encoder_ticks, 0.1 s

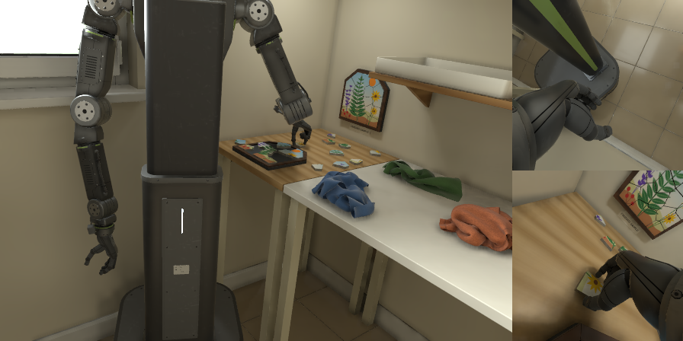R joints -12 28 9 93 -6 -71 72, 369 -494 818, 0 0 -100, 32 -95 0, 26, tips 13 12 105, 12 66 106, 5 37 62, -9 34 56, -18 33 50. L joints -7 15 -105 27 -21 -13 35, -64 266 530, -8 60 -80, 6 80 60, 40, tips 13 -13 104, 18 -66 105, 3 -66 106, -10 -66 102, -23 -68 92. Torso joints 853. Base. Camera -1234 24 1335, 91 -19 -37, -18 -98 8
1911,2364,2155,3110,1979,1236,2867,26,13,12,105,12,66,106,5,37,62,-9,34,56,-18,33,50,1974,2221,856,2350,1809,1905,2445,40,13,-13,104,18,-66,105,3,-66,106,-10,-66,102,-23,-68,92,853,0,0,2048

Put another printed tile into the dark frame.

1912,2362,2152,3101,1975,1244,2870,26,13,13,105,12,65,106,5,36,62,-9,34,56,-17,33,50,1974,2221,856,2349,1809,1905,2445,40,13,-13,104,18,-66,105,3,-66,106,-10,-66,102,-23,-67,92,853,0,0,2048
